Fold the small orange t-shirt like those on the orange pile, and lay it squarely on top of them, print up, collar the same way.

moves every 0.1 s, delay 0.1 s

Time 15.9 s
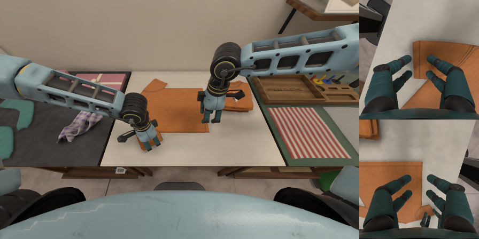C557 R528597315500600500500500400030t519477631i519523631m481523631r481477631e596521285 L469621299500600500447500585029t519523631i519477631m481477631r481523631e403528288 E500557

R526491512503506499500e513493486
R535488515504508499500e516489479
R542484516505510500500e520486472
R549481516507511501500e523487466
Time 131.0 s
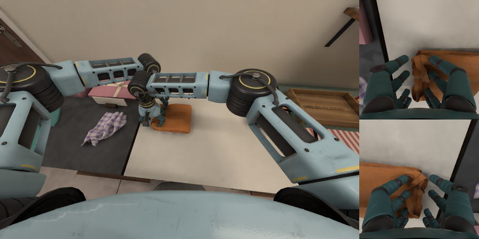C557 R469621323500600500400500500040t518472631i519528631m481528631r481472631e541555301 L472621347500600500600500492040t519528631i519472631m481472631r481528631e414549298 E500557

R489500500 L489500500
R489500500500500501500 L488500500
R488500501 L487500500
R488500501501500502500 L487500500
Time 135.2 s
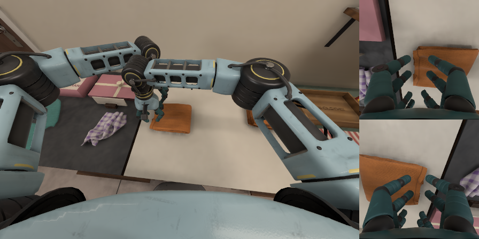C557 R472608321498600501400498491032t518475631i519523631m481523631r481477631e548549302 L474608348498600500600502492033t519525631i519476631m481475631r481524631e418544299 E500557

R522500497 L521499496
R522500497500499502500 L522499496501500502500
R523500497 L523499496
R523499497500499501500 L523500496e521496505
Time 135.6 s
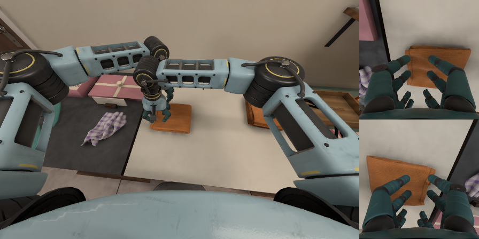C557 R478608320496600501401496490034t518475631i519525631m481525631r481475631e556549303 L481607347496600500600504492034t519525631i519475631m481475631r481525631e423543301 E500557

R524499497499499501500 L524500496500500501500e521497504
R525500497499500502500 L524500496500500502500
R525501497500501502500 L525500495
R526502497500502501500 L525502495501500502500
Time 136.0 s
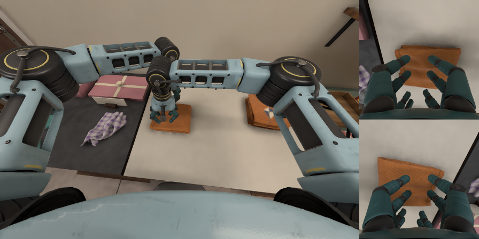C557 R486608320494600501401494490034t518475631i519525631m481525631r481475631e565549303 L489608346494600500600506492034t519525631i519475631m481475631r481525631e430543302 E500557

R525502497500502501500 L525503495
R525503496500502501500 L525504496501500502500
R525504496500502501500 L525504496
R524506496499502501500 L524505496
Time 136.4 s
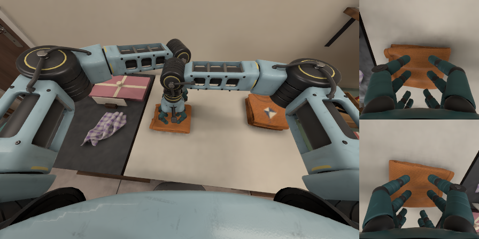C557 R494609319492600502401492492034t518475631i519525631m481525631r481475631e574549302 L497609345492600501599508492034t519525631i519475631m481475631r481525631e438543303 E500557

R523506497499502501500 L523505496500500501500
R521507497499502501500 L521506496
R520507497500502501500 L520507496500500501500
R518507497500502501500 L518507496501500501500
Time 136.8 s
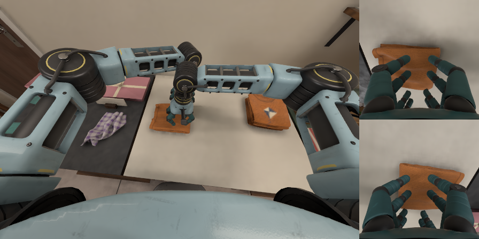C557 R501611318491600501401491494034t518475631i519525631m481525631r481475631e581551300 L504611344491600500599509492034t519525631i519475631m481475631r481525631e445545303 E500557

R516507498500502501500 L516507497
R513508498500502501500 L513508497501500501500
R511510498500502500500 L511510497
R509511499500502500500 L509511497
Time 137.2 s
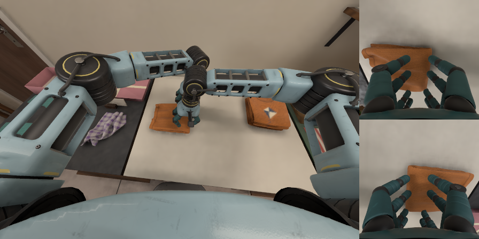C557 R506613318489599501401489497034t518475631i519525631m481525631r481475631e586552298 L509613343489599501599511492034t519525631i519475631m481475631r481525631e451547303 E500557

R509511499500502500500 L508511498
R507511499500502500500 L507510498
R506509498 L505509498
R503506499500501500500 L503506498
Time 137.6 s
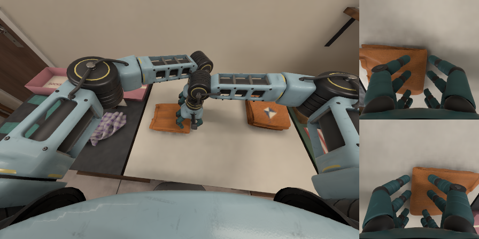C557 R509617318489599501401489499034t518475631i519525631m481525631r481475631e588554297 L512617343489599501599511492034t519525631i519475631m481475631r481525631e454549302 E500557

hold
hold
hold
hold
hold
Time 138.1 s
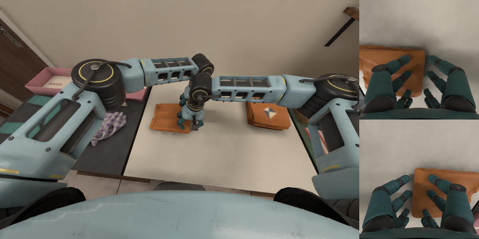C557 R510618318489599501401489499034t518475631i519525631m481525631r481475631e589554296 L513618343489599501599511492034t519525631i519475631m481475631r481525631e454550302 E500557

hold
R499499499 L498499499
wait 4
R499501499 L499501499
R499504499 L499503499
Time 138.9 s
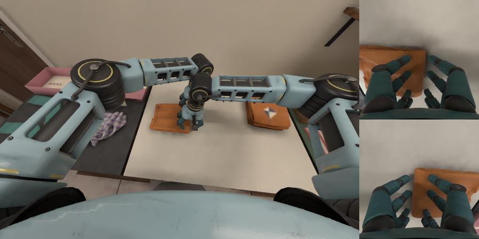C557 R510618318489599501401489499034t518475631i519525631m481525631r481475631e589554296 L512618343489599501599511492034t519525631i519475631m481475631r481525631e454550302 E500557

R498506499 L499506499
R498508499 L499508499
R499509499 L498509499
R499510499 L498509499
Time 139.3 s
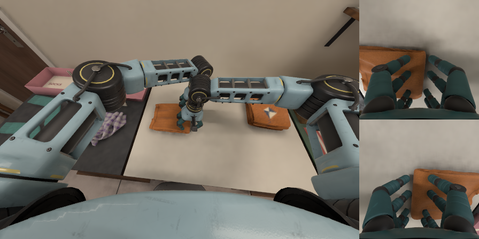C557 R510621318489599501401489499034t518475631i519525631m481525631r481475631e588555297 L512621343489599501599511492034t519525631i519475631m481475631r481525631e454551302 E500557

R499510499 L498509499
R499509499 L498509499
R499508499 L499508499
R499506499 L499507499
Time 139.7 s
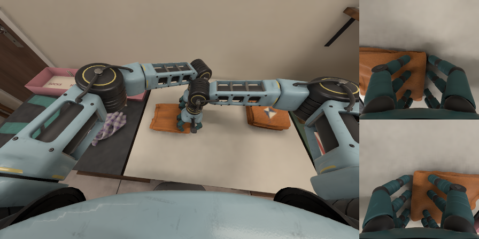C557 R509624318489599502401489499034t518475631i519525631m481524631r481475631e588557297 L512624343489599501599511492034t519525631i519475631m481475631r481525631e454552302 E500557

R499505499m500501500
hold
Rm500502501
Li500499501
Rm500503501
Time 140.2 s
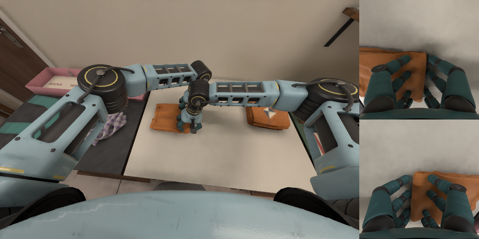C557 R509624318488599502401488500033t518475631i519524631m481524630r481475631e588557297 L512624343489599501599511492034t519525631i519475631m481475631r481525631e455553303 E500557

hold
R498503500t500504500i500496500m500497501r500505500 L498503500500500500500t500495500i500504500m500504500r500495500
R497503500500500501500 L497503500500500501500
R496503500500500502500t500504500i500496500m500497500r500505500 L495503500500500502500t500495500i500504500m500504500
R496503500500500503500t500504500i500496500m500496500r500505500 L495502500500500503500t500495500i500504500m500504500r500495500
R495503500500500504500t500504501i500496501m500497501r500505500 L495502500500500504500t500495500i500504500m500504500r500495500
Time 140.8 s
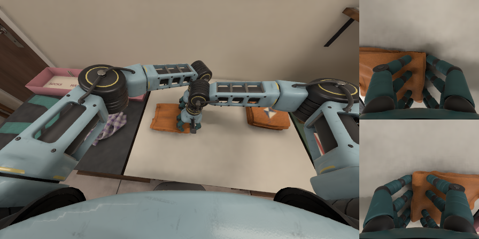C557 R509624318486599502401486499026t518479631i519521631m481520630r481480631e588558297 L511624343487599501599513492026t519520631i519479631m481478631r481520631e456553303 E500557

R495503500500500504500t500504500r500505500 L495502500500500504500t500495500i500504501m500504501
R495503500500500504500t500504500i500496500m500497501r500505500 L494502500501500504500t500495500r500495500
R495503500500500504500t500505500i500496500m500497501r500505500 L494502500501500504500t500494500i500504501m500503501r500495500
R495503500500500503500i500496500m500497501r500505500 L494503500500500504500t500494500i500504500m500504500r500495500
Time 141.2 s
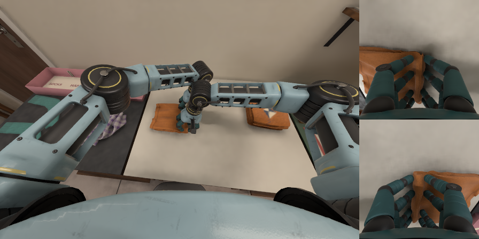C557 R507624319481598502402481499016t518484631i519516631m481516630r481484631e589558296 L510624343482598502598518492016t519515631i519483631m481483631r481516631e457553302 E500557

Rt500505501i500496501m500497501r500506500 L496502500500500502500t500494500i500505500m500504500r500495500
Rt500505500i500496500m500496500r500507499 Lt500494499i500505500m500504500r500494499
Rt500506500i500495500m500495500r500507499 Lt500493499m500504500r500493499
Rt500507499i500495500r500508499 Lt500493499i500506500m500505500r500493499
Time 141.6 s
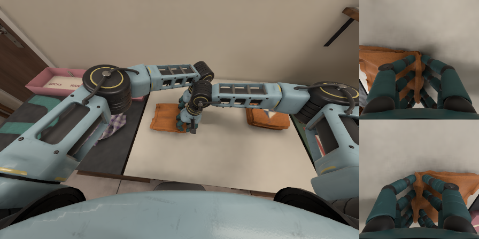C557 R506624319479598503402479499008t518488632i519513631m481513631r481487632e589559296 L509624343479598502597521492009t518510632i519485632m481485631r481513632e457552302 E500557

Rt500507499i500495500m500500501 L498503500t500498499i500501499r500493499
Rt500503498i500498499m500499499r500504498 Lm500501500r500493499
Rt500515492i500478489m500479490r500523488 Lt500490496i500513495m500511496r500488495
Rt500527484i500462475m500463476r500538473 Lt500478488i500532483m500530483r500471482
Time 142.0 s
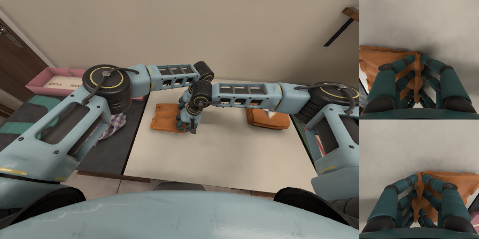C557 R506624319479598503402479499004t518491631i519512631m481512631r481491631e590559296 L509624344479598502597521492007t518508632i519485631m481485632r481510632e458553302 E500557

Rt500533476i500454461m500455463r500545460 Lt500469479i500544468m500543468r500459466
Rt500533477i500455463m500457464r500544461 Lt500469477i500546463m500544464r500458463
Ri500456463 Lr500459463
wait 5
R499500499498500499500 L498500500
R498497499497499499500 L497496500499500499500
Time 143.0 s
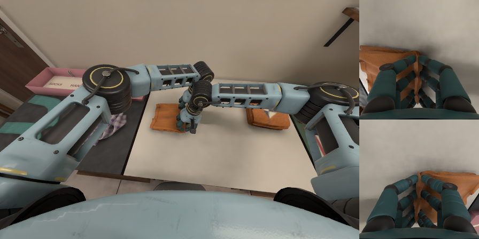C557 R506624319479598502402479500002t518492631i519510631m481509630r481491631e590559296 L509624344479598502597521492002t518505630i519487631m481489630r481507630e458552302 E500557

R498493500 L497493500
R497489499499499498500 L497489500499500498500
R497486499500498498500 L497486499500500498500
R497484498500498498500 L496483499500500498500
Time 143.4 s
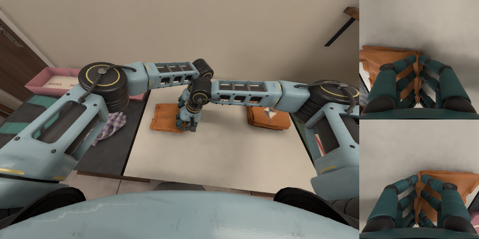C557 R506621318480598500402480499002t518492631i519510630m481509630r481491631e589557296 L508621343480598501598520492001t518505630i519488631m481489630r481507630e456551302 E500557

R497482499500498498500 L496481499500500498500m500542465
R497481499500498497500e494486504 L496481499500500497500
R497479499e493486504 L497480499500500497500
R496478499500498497500 L497478499500500497500
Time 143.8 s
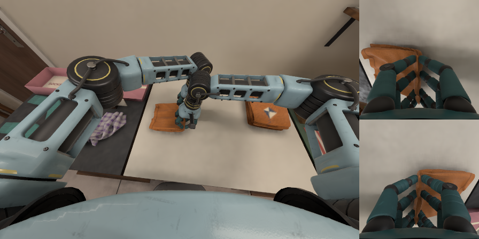C557 R505615318483599500402483497002t518492631i519510630m481509630r481491631e587554297 L507615343483599502598517492001t518505630i519488631m481489630r481507630e452547302 E500557

R496477499500498497500 L496477499499500497500
R496477499500497496500 L496476500499500497500
R496476500500497496500 L495476500500500496500
R496476500500497496500 L495476500500499496500
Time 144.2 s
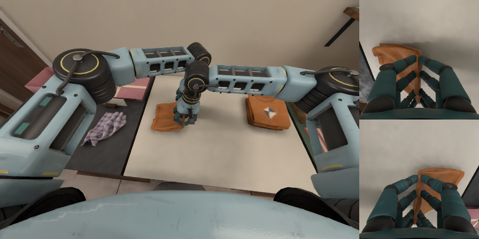C557 R504608318486599499401486494002t518492631i519510630m481509630r481491631e585550298 L506608343486599501599514492001t518505630i519488631m481489630r481507630e449544303 E500557

R495475500500497496500 L495475500500499496500
R496475499501497496500 L495474499499499496500
R496475499501497496500 L495474500499499497500
R496474500501497496500 L495474500499499497500
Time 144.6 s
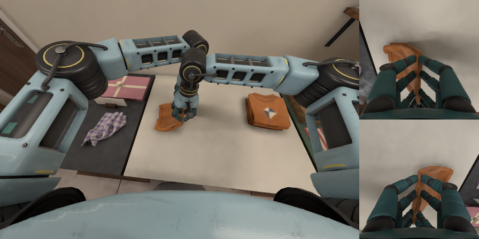C557 R503600318491600500401491491002t518492631i519510630m481509630r481491631e582545299 L505600343491600501599509493001t518505630i519488631m481489630r481507630e445540303 E500557

R497475500 L496475500500499497500
R497475500500498497500 L496475500500499497500
R497475500500499497500 L496475500500499497500
R497475499500499497500 L496476500500499497500
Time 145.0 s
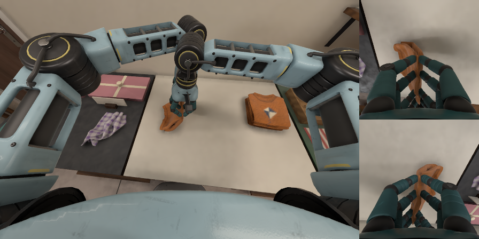C557 R502592319494600500401494489002t518492631i519510630m481509630r481491631e579541300 L504592344494600500600506494001t518505630i519488631m481489630r481507630e442537302 E500557

R497476499500499497500 L496476500500499497500
R498477500 L497477500
R498479500501499497500 L497478500500499498500
R498479500 L498479500500499498500
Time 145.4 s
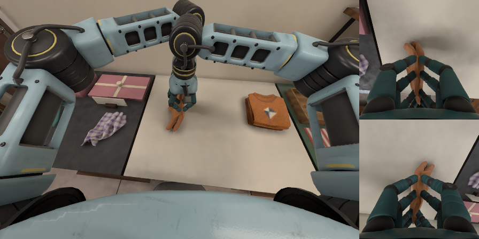C557 R502584319497600500401497488002t518492631i519510630m481509630r481491631e577538300 L503584344497600500600503495001t518505630i519488631m481489630r481507630e441534302 E500557

R498480500501499498500 L498480500500499498500
R498481500500499498500 L497481500
R499483500 L497483500500499499500
R499485500500499499500 L498484500500499499500
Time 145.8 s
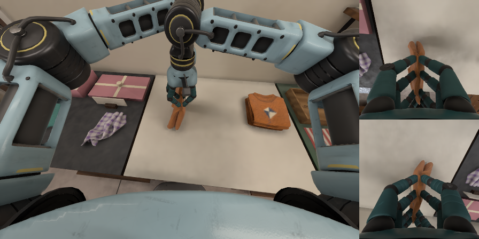C557 R501578320499600500401499487002t518492631i519510630m481509630r481491631e574534300 L502578345498600500600502496001t518505630i519488631m481489630r481507630e440531301 E500557

R500487500500499499500 L499486500
R499489499 L499488500500499499500
R499492499
L499496499
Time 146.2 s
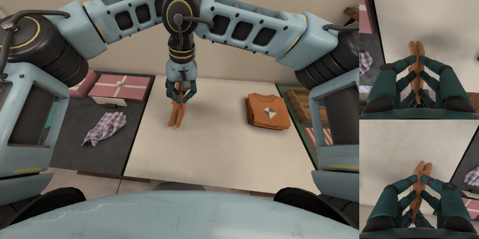C557 R501574320499600500401499486002t518492631i519510630m481509630r481491631e573533300 L502574345499600500600501497001t518505630i519488631m481489630r481507630e440530300 E500557

R500498499
hold
hold
hold
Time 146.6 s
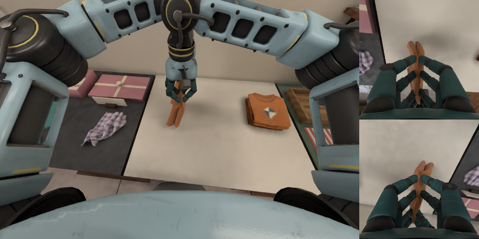C557 R501574320499600500401499486002t518492631i519510630m481509630r481491631e573532299 L502574345499600500600501497001t518505630i519488631m481489630r481507630e440530300 E500557

hold
hold
hold
hold
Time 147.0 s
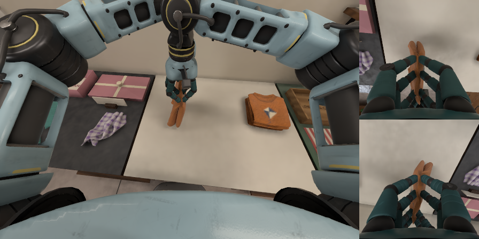C557 R501574320499600500401499486002t518492631i519510630m481509630r481491631e573532299 L502574345499600500600501497001t518505630i519488631m481489630r481507630e440530300 E500557

hold
hold
hold
hold
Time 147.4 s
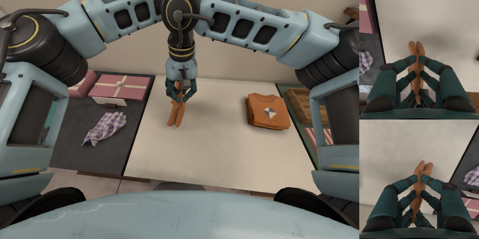C557 R501574320499600500401499486002t518492631i519510630m481509630r481491631e573532299 L502574345499600500600501497001t518505630i519488631m481489630r481507630e440530300 E500557

hold
hold
hold
hold
hold
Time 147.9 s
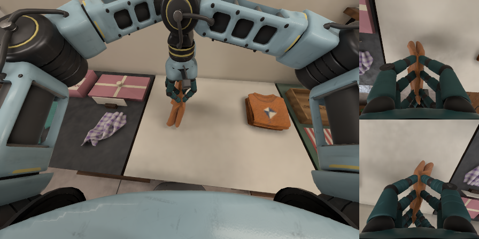C557 R501574320499600500401499486002t518492631i519510630m481509630r481491631e573532299 L502574345499600500600501497001t518505630i519488631m481489630r481507630e440530300 E500557

hold
hold
R501497499501498499500e498495499 L499497499500497499500
R502495500501496498500e498491498 L498494500500495498500
R503492501501494497500e497488497 L496491501500492497500
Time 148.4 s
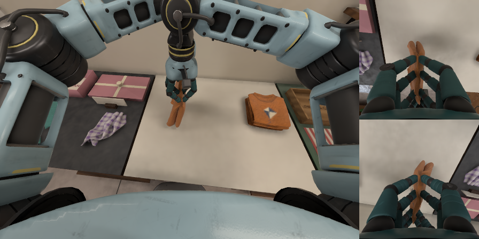C557 R501573320500600500401500485002t518492631i519510630m481509630r481491631e573531299 L502573345500600500600500499001t518505630i519488631m481489630r481507630e440530300 E500557

R504490501501492496500e497486496 L495490501500491496500
R504489501501491496500e496486496 L495489501500489496500
R505488502501491496500e496486496 L495489501500488496500
R506488503501490496500m500459465e496484495 L494488501500487496500
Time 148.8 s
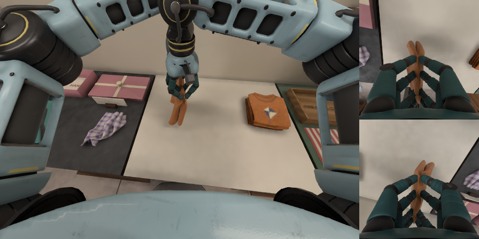C557 R503570321504600501403504476002t519492631i519510630m481509630r481491631e572527298 L500570346504600500599496511001t518505630i519488631m481489630r481507630e438529300 E500557

R506488504501489496500e496486495 L493488502501486495500
R506488504502488495500e496489496 L493488502501484495500
R507489505502487495500e496493498 L493489501502483495500
R507490506502486495500e497490496 L493490501502483495500
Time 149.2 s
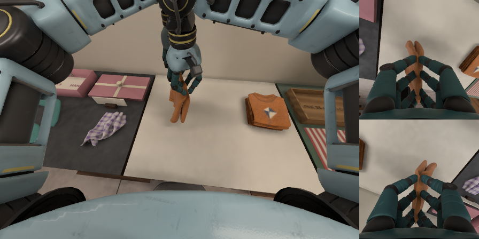C557 R505566323509600504407510464002t519492631i519510630m481509630r481491631e572523296 L498566347509600503596490527001t517505630i519488631m481489630r481507630e434527299 E500557

R508491506502485495500e498488495 L493491501502482495500
R507491507503485495500e498488495 L493491501502482495500
R507492507503485495500 L493491501502481495500
R507492508504484495500 L493492500502481495500
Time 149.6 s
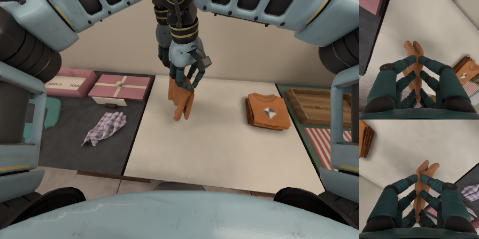C557 R507564325513599508415515449002t519492631i519510630m481509630r481491631e571519295 L496564348514599508588484546001t517505630i519488631m481489630r481507630e429526298 E500557

R508493509504483495500 L493493500503480495500
R508493510504483495500 L493494500503480495500
R508494511504483495500 L493494500504479496500
R508494511504483496500 L494494499503479496500
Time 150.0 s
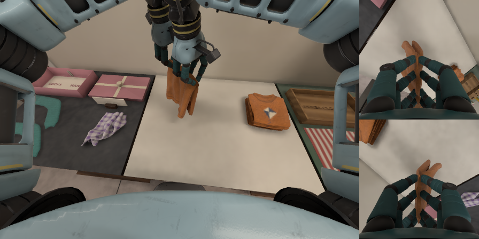C557 R510562329516598515427522435002t519491631i519510630m481508630r481491631e572518294 L494562348517598515574478563001t517505630i519488631m481489630r481507630e424525297 E500557

R507495511504482496500i500457464 L495495498504479496500t502469478
R507496512505481496500 L495496498504480496500
R506497511505481496500 L495497498504480497500
R506498511505481497500 L495497498504480497500e494492494
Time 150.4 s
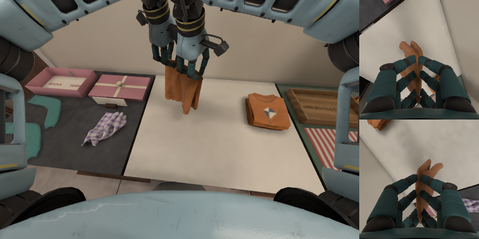C557 R512561333517596523443528423002t520491631i519509630m481508629r481491631e574518294 L492560348517596523557472577001t517505630i519488631m481489630r481506630e420524295 E500557

R505498511504480497500 L496498497504480498500
R505498511504481498500 L497498497504481498500
R504498511504481498500 L497498496504481498500
R503498511505482498500 L496498497504482498500r500460464
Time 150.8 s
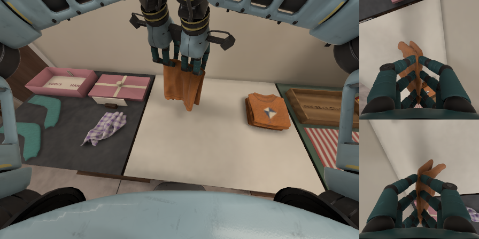C557 R514560338513594530461533414002t520491631i519509630m481508629r481491631e577519293 L491560348513594530538467586001t517505630i519488631m481489630r481506630e419521293 E500557

R502499511505482498500 L496499497504483499500
R501499510504483499500 L497499496503484499500
R501499510504484499500 L498499496503484499500
R501499509504485500500 L498499496503485499500
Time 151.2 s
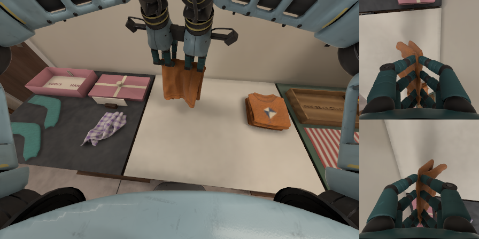C557 R514560342509593537479538410002t520491631i519509630m481508629r481491631e579520293 L490559347508593536521463590001t517505630i519488631m481489630r481506630e418519292 E500557

R501499508503486500500 L498499497503486500500
R500499507503487500500 L498499497503487500500
R500499507503488500500 L499499497503488500500
R500499506503490500500 L499499497503490500500
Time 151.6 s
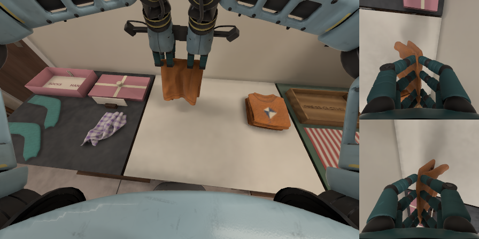C557 R514559345503591540493541409002t520491631i519509630m481508629r481491631e582522293 L489559347503592540507460591001t517505630i519488631m481489630r481506630e419517291 E500557

R500499505502491500500 L499499498502491500500
L499499498
hold
hold
